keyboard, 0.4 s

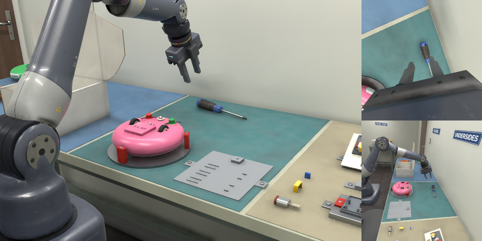R 20 326 1234, 22 91 35, 66 -40 64, 41. Base. Camera 464, -2 36 93, 100 5 0

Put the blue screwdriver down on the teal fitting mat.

> a14 r20 s21 i1 l1
